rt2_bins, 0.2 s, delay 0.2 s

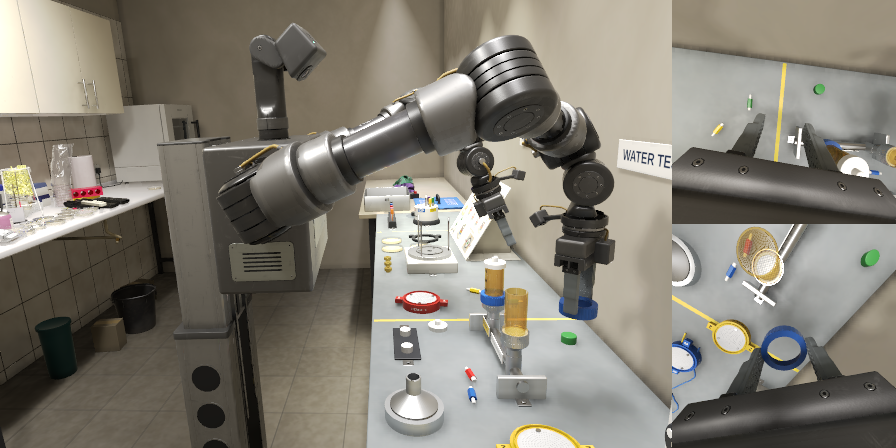R 595 -184 207, 1 0 -100, 69 72 1, 58. L 587 177 222, 40 -6 -92, -16 -99 0, 52. Base. Camera 234 -935 541, -7 97 -23, 100 6 -6

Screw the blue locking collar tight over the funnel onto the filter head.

0 114 152 131 128 129 141 143 128 128 128 128 128 128 135 128 128 128
